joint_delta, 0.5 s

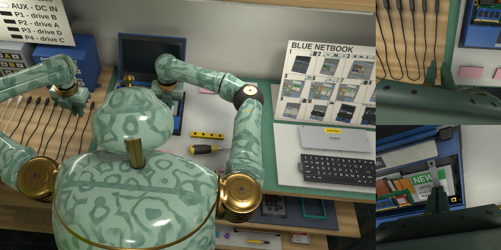R joints 107 11 -94 81 126 -105 103, 549 -12 877, 0 0 -100, 0 -100 0, 3. L joints 121 66 -89 129 143 -119 94, 419 273 968, 6 -1 -100, -17 -99 0, 12. Torso joints 208. Base. Camera -246 -124 1842, 60 3 -80, 8 -100 3

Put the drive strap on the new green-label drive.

R500499500500501500501515 B500500500
